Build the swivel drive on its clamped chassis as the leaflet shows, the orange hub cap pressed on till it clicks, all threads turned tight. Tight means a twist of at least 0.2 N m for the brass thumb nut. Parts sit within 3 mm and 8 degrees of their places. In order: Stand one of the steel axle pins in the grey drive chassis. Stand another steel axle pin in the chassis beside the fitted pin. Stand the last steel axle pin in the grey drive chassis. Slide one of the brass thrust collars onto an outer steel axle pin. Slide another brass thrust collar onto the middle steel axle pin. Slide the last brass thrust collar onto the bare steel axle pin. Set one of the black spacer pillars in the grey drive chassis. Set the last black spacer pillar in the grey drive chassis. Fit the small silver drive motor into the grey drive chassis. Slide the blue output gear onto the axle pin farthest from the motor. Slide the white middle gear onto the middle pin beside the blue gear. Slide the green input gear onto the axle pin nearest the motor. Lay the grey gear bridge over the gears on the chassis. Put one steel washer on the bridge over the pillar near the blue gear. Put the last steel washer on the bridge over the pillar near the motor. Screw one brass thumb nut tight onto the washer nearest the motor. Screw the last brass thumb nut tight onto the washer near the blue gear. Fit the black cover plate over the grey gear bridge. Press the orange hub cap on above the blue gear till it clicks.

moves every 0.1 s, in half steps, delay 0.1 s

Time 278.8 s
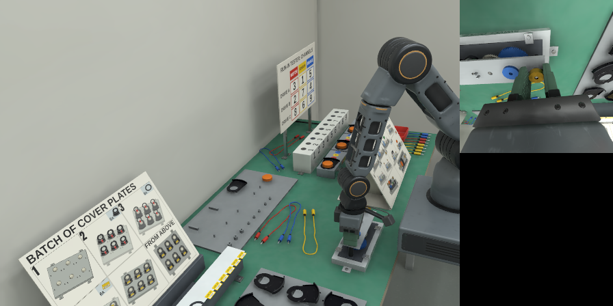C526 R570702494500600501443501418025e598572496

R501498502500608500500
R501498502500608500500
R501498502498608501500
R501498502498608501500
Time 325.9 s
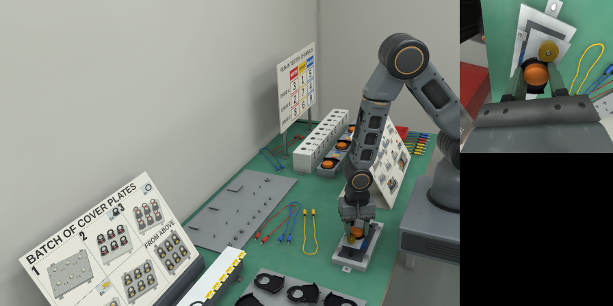C526 R576703504501600501400501501048e599571502

hold
hold
hold
hold
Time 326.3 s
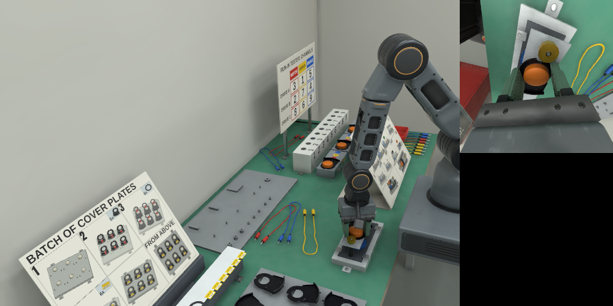C526 R576703504501600501400501501049e599571502

R500486500
R500470500
R498450507
R494438515500500500521
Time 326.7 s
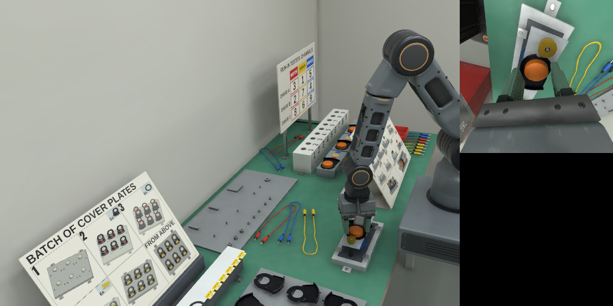C526 R576697504501600501400501501049e605568502

R484430532
R477430546
R475438550500500500500
R477448548
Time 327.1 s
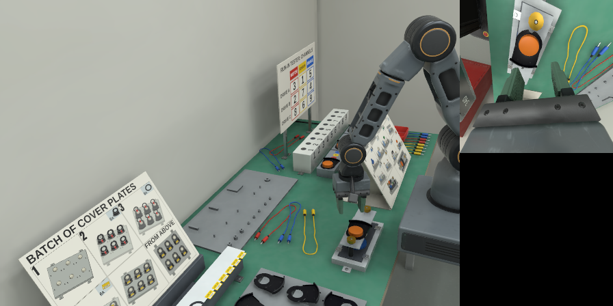C526 R572682513501600501400501501059e618562504

R481460540
R484470532500500500500
R489490521
R494508512
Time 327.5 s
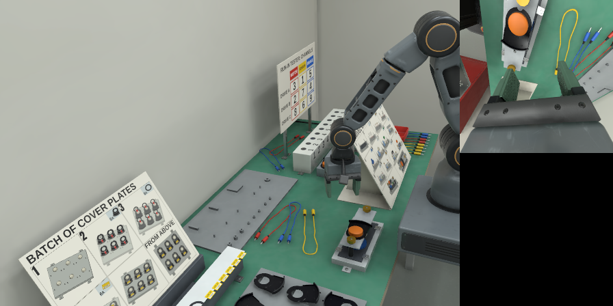C526 R569676520500600500400500501070e621561506

R496512505
hold
hold
hold
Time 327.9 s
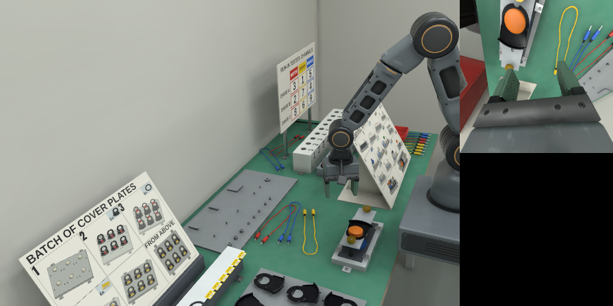C526 R568677520501600500400501501070e619562506

hold
hold
hold
hold
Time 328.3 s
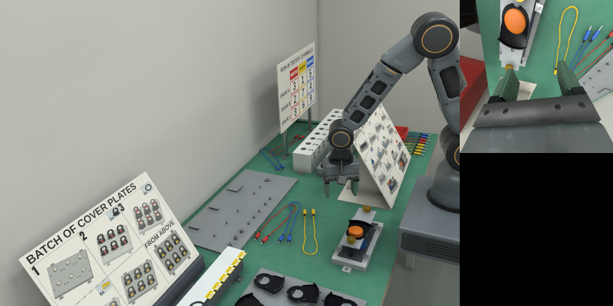C526 R568678520501600501400501501070e619562506

hold
hold
hold
hold
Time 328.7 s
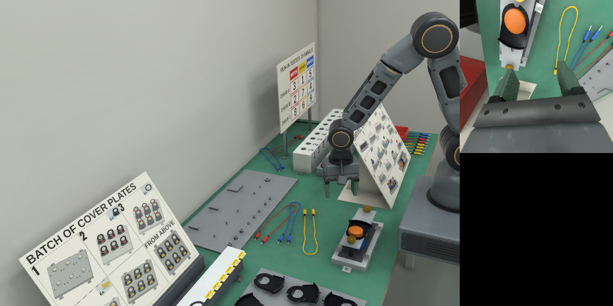C526 R568678520501600501400501501070e619562506

done
